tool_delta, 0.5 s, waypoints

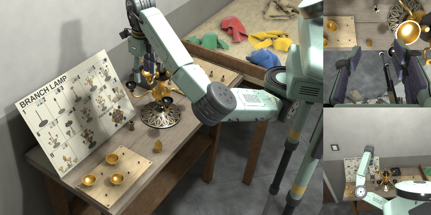R -49 687 1000, 2 100 3, 57 -4 82, 55. Base. Camera 981, 1 64 77, 100 -2 0

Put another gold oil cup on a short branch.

R481368557502499501500 B500500500
